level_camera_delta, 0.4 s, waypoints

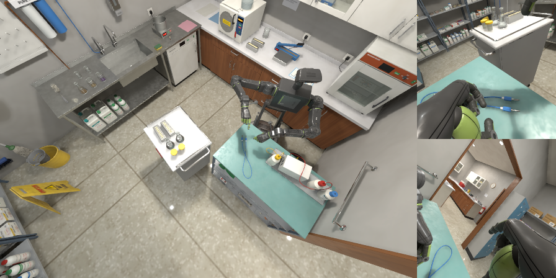R 333 1185 654, 3 83 -56, 5 -56 -83, 72, tips 15 -12 123, 15 106 123, 7 43 74, -10 40 66, -21 39 60. L 467 1359 626, -12 91 39, 89 -7 44, 11, tips 18 -28 107, 18 -65 108, 6 -43 74, -10 -40 66, -21 -39 60. Base. Camera 1513, 0 91 40, 100 -1 0

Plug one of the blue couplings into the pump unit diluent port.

R500500500500500500499t500500500i500499500m500500500r500500499l501500499 L456512505483546508500t500500500i500500500m500500500r500500500l501500500 B500500500
